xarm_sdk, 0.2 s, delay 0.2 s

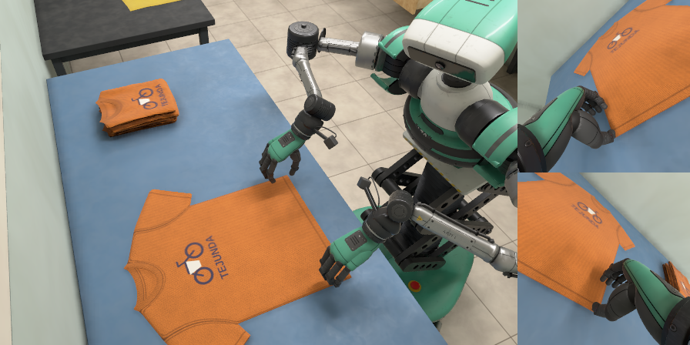R 533 -102 848, 0 -1 -100, 100 -5 0, 45, tips 15 17 124, 21 77 125, 4 77 125, -12 78 122, -27 80 109. L 544 215 846, 0 0 -100, -100 4 0, 45, tips 15 -17 124, 21 -77 125, 4 -77 125, -12 -78 122, -27 -80 110. Base. Camera 941 627 1753, -29 -62 -73, -91 42 0
right.set_servo_cartesian([532.9, -101.5, 848.3, -179.8, 0.5, 87.3])
right.set_gripper_position(397)
right.move_thumb(15.1, 17.0, 124.2)
right.move_index(21.0, 76.7, 125.4)
right.move_middle(4.1, 77.1, 125.2)
right.move_ring(-12.4, 77.6, 121.7)
right.move_little(-27.5, 79.7, 109.5)
left.set_servo_cartesian([543.9, 215.2, 845.8, -179.8, 0.1, -92.4])
left.set_gripper_position(395)
left.move_thumb(15.2, -17.2, 124.2)
left.move_index(21.0, -76.7, 125.4)
left.move_middle(4.1, -77.0, 125.2)
left.move_ring(-12.4, -77.8, 121.7)
left.move_little(-27.1, -79.7, 109.6)
base.move(0.0, 0.0, 0.0)

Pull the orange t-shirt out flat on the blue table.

right.set_servo_cartesian([532.8, -102.4, 840.8, -179.9, 0.4, 87.3])
right.set_gripper_position(395)
right.move_thumb(15.3, 16.8, 124.2)
right.move_index(20.9, 76.4, 125.5)
right.move_middle(4.1, 77.3, 125.4)
right.move_ring(-12.4, 77.4, 121.7)
right.move_little(-27.4, 79.5, 109.5)
left.set_servo_cartesian([544.2, 215.3, 841.4, -179.8, 0.1, -92.4])
left.set_gripper_position(394)
left.move_thumb(15.4, -17.0, 124.2)
left.move_index(20.9, -76.4, 125.5)
left.move_middle(4.1, -77.2, 125.4)
left.move_ring(-12.4, -77.6, 121.6)
left.move_little(-27.1, -79.5, 109.6)
